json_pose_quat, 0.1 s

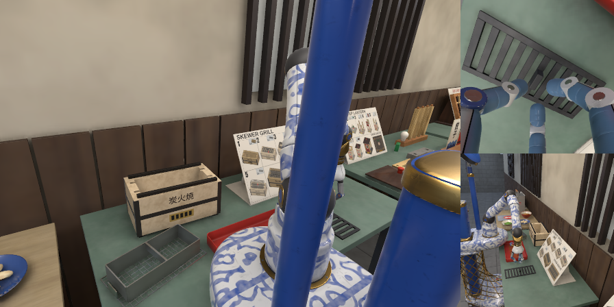R 271 -393 100, 0 -1 -100, 100 1 0, 25, tips 0 -20 147, 18 10 146, -17 10 147. Base. Camera -251 401 625, 77 -51 -38, -54 -84 5
{"arm": {"position": [0.271, -0.393, 0.100], "rotation": [0.004, 0.705, 0.709, -0.002], "gripper": 0.025, "thumb": [0.000, -0.020, 0.147], "index": [0.018, 0.010, 0.146], "middle": [-0.017, 0.010, 0.147]}, "base": [0.000, 0.000, 0.000]}

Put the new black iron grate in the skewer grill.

{"arm": {"position": [0.278, -0.401, 0.084], "gripper": 0.024, "thumb": [0.000, -0.020, 0.146], "middle": [-0.017, 0.011, 0.147]}}
